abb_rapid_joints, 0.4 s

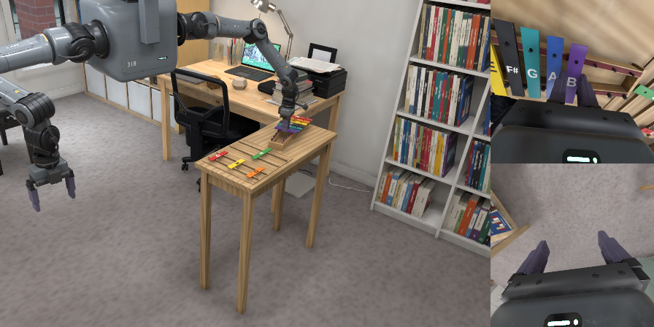R joints -21 87 9 111 -80 -7 110, 333 -507 1055, 0 0 -100, 0 100 0, 94. L joints 15 85 -78 60 -30 22 -82, 166 759 864, 0 0 -100, 37 -93 0, 24. Torso joints 573. Base. Camera 1458 -890 1808, -60 63 -49, 70 71 6
T_ROB_R: MoveAbsJ [-20.7,87.2,9.1,111.0,-80.0,-6.6,109.7], vmax, fine, tool0;
T_ROB_R: g_MoveTo 94.0;
T_ROB_L: MoveAbsJ [15.5,85.1,-77.6,59.6,-30.2,22.2,-81.9], vmax, fine, tool0;
T_ROB_L: g_MoveTo 24.0;
Set_torso [573.1];
Set_base [0.0,0.0,0.0];

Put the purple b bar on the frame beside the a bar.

T_ROB_L: MoveAbsJ [15.4,83.6,-77.7,57.7,-30.0,22.4,-82.2], vmax, fine, tool0;
T_ROB_L: g_MoveTo 14.0;
Set_base [-0.1,0.0,0.0];
